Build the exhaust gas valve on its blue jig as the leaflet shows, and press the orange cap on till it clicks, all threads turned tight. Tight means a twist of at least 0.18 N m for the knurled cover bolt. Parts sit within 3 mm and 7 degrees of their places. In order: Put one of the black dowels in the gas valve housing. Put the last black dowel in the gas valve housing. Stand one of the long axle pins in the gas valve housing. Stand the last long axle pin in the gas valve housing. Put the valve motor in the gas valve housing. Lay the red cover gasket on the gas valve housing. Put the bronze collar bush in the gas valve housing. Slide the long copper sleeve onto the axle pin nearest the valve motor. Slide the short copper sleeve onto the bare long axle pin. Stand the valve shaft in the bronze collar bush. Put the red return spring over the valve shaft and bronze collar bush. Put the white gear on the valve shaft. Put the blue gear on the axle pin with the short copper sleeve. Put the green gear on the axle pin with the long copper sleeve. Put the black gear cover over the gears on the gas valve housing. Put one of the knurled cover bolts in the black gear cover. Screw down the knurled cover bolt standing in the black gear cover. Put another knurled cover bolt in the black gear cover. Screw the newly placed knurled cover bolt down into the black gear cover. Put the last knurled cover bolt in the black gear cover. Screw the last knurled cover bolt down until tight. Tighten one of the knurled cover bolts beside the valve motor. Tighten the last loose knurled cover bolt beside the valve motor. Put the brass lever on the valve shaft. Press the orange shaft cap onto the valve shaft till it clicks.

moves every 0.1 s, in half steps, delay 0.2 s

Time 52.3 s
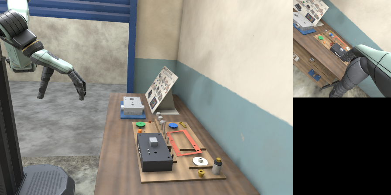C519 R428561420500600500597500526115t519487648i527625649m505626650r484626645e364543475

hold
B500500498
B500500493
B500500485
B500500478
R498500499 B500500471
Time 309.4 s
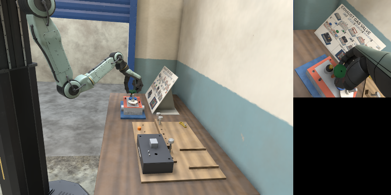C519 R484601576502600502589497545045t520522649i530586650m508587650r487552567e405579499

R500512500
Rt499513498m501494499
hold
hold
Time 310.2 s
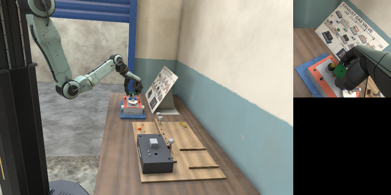C519 R484605576502600501589497545045t518523648i531586650m509588650r487552567e404580499

R500508500
R500502500
hold
hold
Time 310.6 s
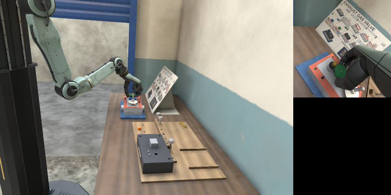C519 R484608576502600501589497545045t519522648i531586650m508587650r487552567e403580498

Rt501510499i499495499m500495499
Rt500503500i500498500m500498500
Rt500499500i500501500m500501500
hold
Ri500501500m500501500
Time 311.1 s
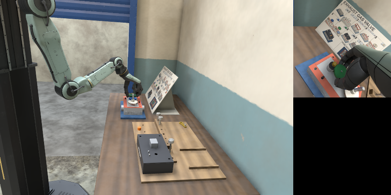C519 R484608576502600502589497545047t519521649i531587650m508588650r487552567e403580498

Rt500499500i500501500m500501500
Rt500497500i500503500m500503500
Rt500493500i500508500m500507500r500498503
Rt501496500i500507500r500497507
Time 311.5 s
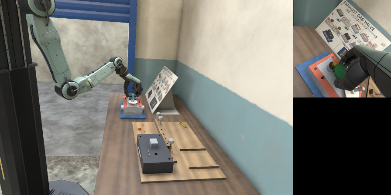C519 R484608576502600502589497545050t519520649i531589650m508590650r487552567e403580498

Rt501499500i500504500r500497508
Rr500499507
Rr500500505
R500496500r500500504
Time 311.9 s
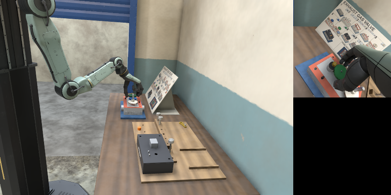C519 R484608576502600502589497545061t519516649i531596650m508596650r487549575e403580498

R501474498
R501448494
R508436470500502500500
R514438442500504500500
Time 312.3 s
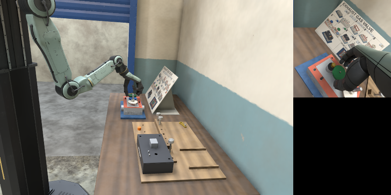C519 R484604576503600502589497545061t520516649i531596650m508596650r487549580e403580498

R519454412499506502500
R526470391499508502500
R530486381499508502500
R529498379497508501500
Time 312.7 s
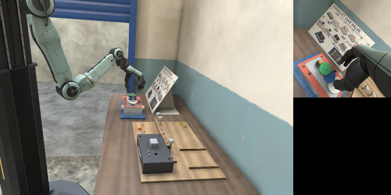C519 R488592561503600502591497542061t520516649i531596650m508596650r487549580e405580496

R530506381497508501500
R529510383497508501500
R530514381498508499500
R528516380498508499500
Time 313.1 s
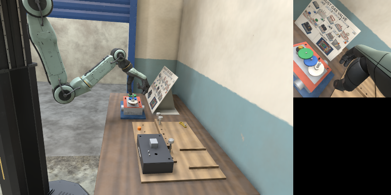C519 R494592535502600502593497536061t520516649i531596650m508596650r487549580e402582487

R529516383497508501500
R529516383497508501500
R529516383498508499500
R529516383498508499500
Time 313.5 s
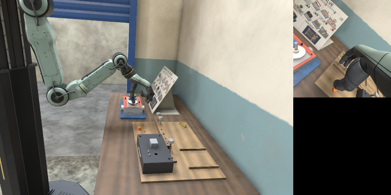C519 R500595509502600501595498531061t520516649i531596650m508596650r487549580e399582481

R529516383498508499500
R530514384498508499500
R529516383497510501500
R529516383497510501500
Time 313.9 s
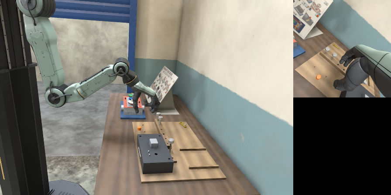C519 R506599483502600501597497526061t520516649i531596650m508596650r487549580e400582477

R529514383497508501500
R528514385498508499500
R526518391498508499500
R524520403498506499500
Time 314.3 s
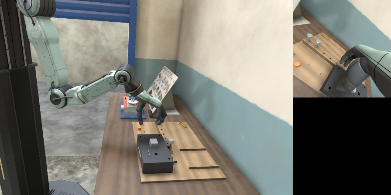C519 R512602457502600501598498520061t520516649i531596650m508596650r487549580e407581471

R517520432498504499500
R512520458497504501500
R505514482
hold
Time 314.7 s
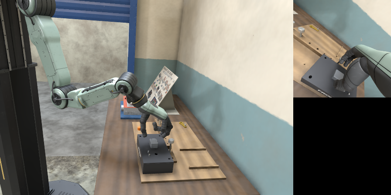C519 R517607439502600501599498516061t520516649i531596650m508596650r487549580e413578464

hold
hold
R500500500
hold
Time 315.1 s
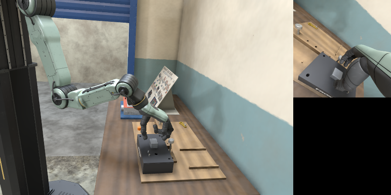C519 R517608437502600500599498515061t520516649i531596650m508596650r487549580e414578464

R500510500t500504500i500496500m500496500
R497530501t500505500i500495500m500494500
R497538501t500505500i500495500
R500530500501500498500t500504500i500495500m500495500
R500518500t500504500
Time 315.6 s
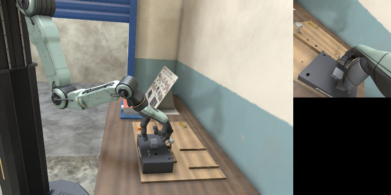C519 R517611437501600500599499515054t520519649i531592650m508593650r487549580e413579464

Rm500498499
Rt499500500
Rt500501500
hold
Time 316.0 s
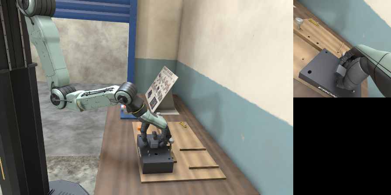C519 R517615437502600500599498515045t520524649i531588650m508588650r487549580e412579465

Rt500503500i500496500m500497501
Rt500505500i500494500m500496501
Rt500505500i500494500m500496500
Rt500504500i500494500m500494500
Rt500504500i500494500m500495500
Rt500504500i500494500m500495500
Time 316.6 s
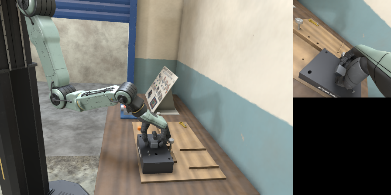C519 R517615437502600500599498515036t520528649i531582650m508584650r487549580e411579465

Rt500501500i500499500m500494500
Rt500505499i500495499m500497499
Rt501515496i499491497m500494497r500500497
Rt502524493i498487496m500491495r500500496
R500490500t502526492i498486495m499489495
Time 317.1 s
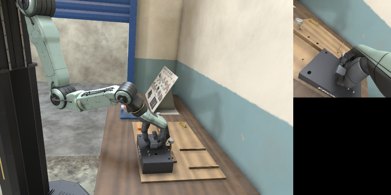C519 R517615437502600500599498515029t520530649i531578651m508578651r487549580e412579465

R500472500t502526492i498485495r500500497
R498446508m499488496r500500497
R495422522i498486496r500500497
R490416543r500501497
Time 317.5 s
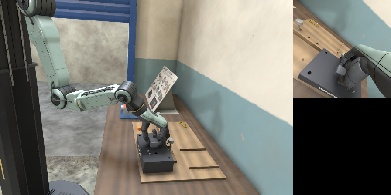C519 R517613437502600501599498515026t519532648i531577650m508578649r487549575e412579464

R486422558r500501497
R482436573
R480446581t503526492r500501497
R479454587
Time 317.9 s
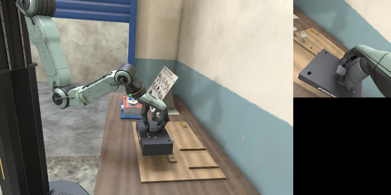C519 R515597446503600500599497515026t519532649i531577650m508578650r487550571e413579466

R478460589502502501500
R477466590t504526492r500501499
R476470592
R476472592
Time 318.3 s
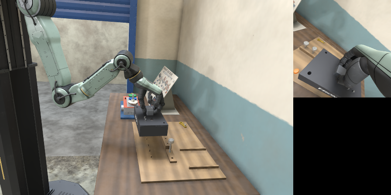C519 R510587464503600500599497514026t519532649i531577650m508578650r487551568e411580472

R476474592
R478478593
R478480593
R476482592
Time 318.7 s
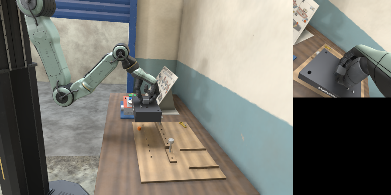C519 R505581485502600500599498514026t520532649i531577650m508577650r487551568e409580477

R475482594
R477482595
R477484595
R478484593502502501500
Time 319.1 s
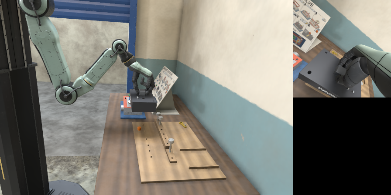C519 R500578505502600500599498514026t520532649i531577650m508577650r487551568e409580483

R476484592
R475484594
R475484594
R477486595
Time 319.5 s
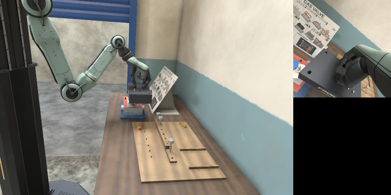C519 R496575526502600500599498513026t520532649i531577650m508577650r487551568e411579491

R477488595500500500500
R478492593
R475496594
R477506590
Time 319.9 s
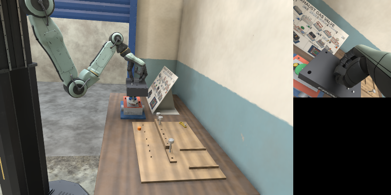C519 R490572547502600500599498512026t520532649i531577650m508577650r487551568e413577501

R479520582
R484532562
R490536534
R497526510
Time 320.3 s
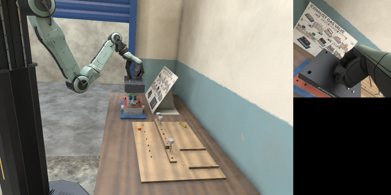C519 R486574567502600500599498512026t520532649i531577650m508577650r487551568e413574510

R498510499
R499500497
hold
hold
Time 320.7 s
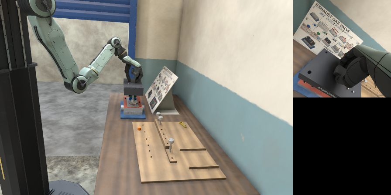C519 R484580572502600500599498512026t520532649i531577650m508577650r487551568e410575510

R501502498
R503508499498500499500
R500510500
R500508500
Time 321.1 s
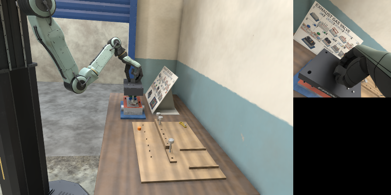C519 R485581572502600500599498513026t520532649i531577650m508577650r487551568e410575509

hold
hold
hold
R500510500
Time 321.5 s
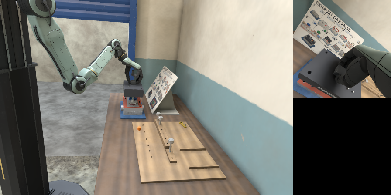C519 R485583572502600499599498513026t520532649i531577650m508577650r487551568e410576509

R500526500
R498534499
R499532497
R499534497
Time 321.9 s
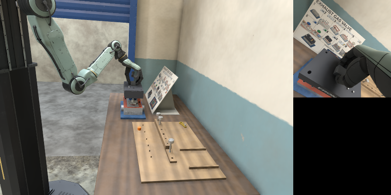C519 R485586572502600499599498513026t520532649i531577650m508577650r487551568e409576507

R500534500
R500534500
R498530499
R498522499
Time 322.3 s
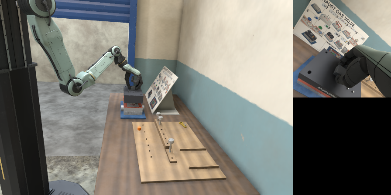C519 R485594572502600500599498512026t520532649i531577650m508577650r487551568e406578504

R500514500
R500506500
hold
hold
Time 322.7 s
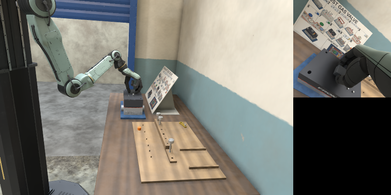C519 R485600572502600500599498513026t520532649i531577650m508577650r487551568e405578502

hold
R498498499t501513497i499492498m500494498
Rt500499500i500499500m500499500
Ri500501500m500501500
hold
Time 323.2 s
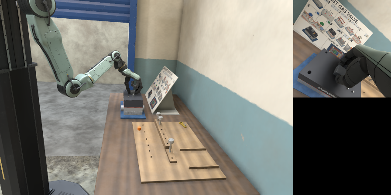C519 R485601572502600500599498513027t520531649i531577650m508578650r487551568e404579502

Rt500501500i500501500m500501500
Rt500499500i500501500m500501500
Rt500496500i500505500m500505500r500500501
Rt500494499i500507499m500506499r500498505
Rt500497499r500499506
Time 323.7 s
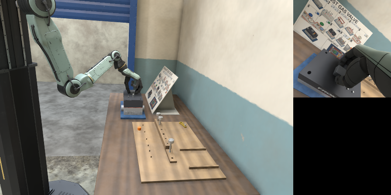C519 R485600572503600500599497513032t520529649i531580651m508580650r487551568e404579502

Rt500501500r500499507
Ri499500500r500499506
Rr500498505
R500496500r500499503
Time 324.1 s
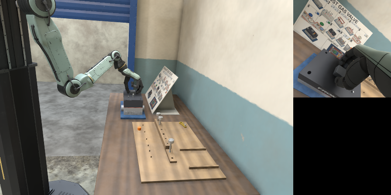C519 R485600572503600500599498513041t520526648i531586650m508585649r487550575e404579502

R500474500
R502452497
R513446484
R528456465500496500500
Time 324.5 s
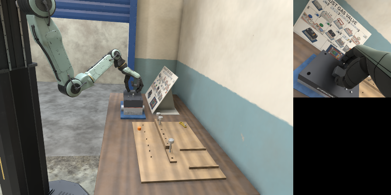C519 R485597572503600500599497513040t520527649i530586650m508586649r487548579e405578503

R548478438499492502500
R564500414499490502500
R571516405502488501500
R571526405502488501500
